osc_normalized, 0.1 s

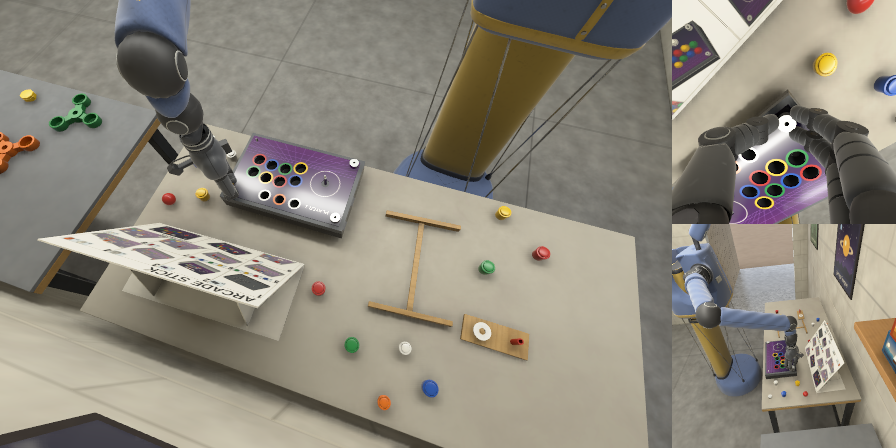R 716 -603 84, -1 -1 -100, -60 -80 1, 13, tips 0 -18 176, 15 17 177, -15 18 178. Base. Camera 971 -183 765, -36 -17 -92, -40 92 -1

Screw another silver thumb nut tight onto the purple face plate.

[0.006, 0.000, 0.001, -0.004, 0.000, -0.289, 1.00, 0.000, 0.000, 0.000, 0.000, 0.000, 0.000, 0.000, 0.000, 0.000, 0.000, 0.000, 0.000]
